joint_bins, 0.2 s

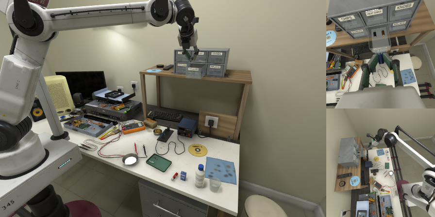R joints -38 32 85 35 66 120, 619 626 555, 0 66 -75, 100 0 0, 16. Torso joints 315. Camera 841 -200 664, -39 81 -43, 91 42 -2

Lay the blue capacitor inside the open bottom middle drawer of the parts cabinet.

126 131 127 127 127 130 1 128
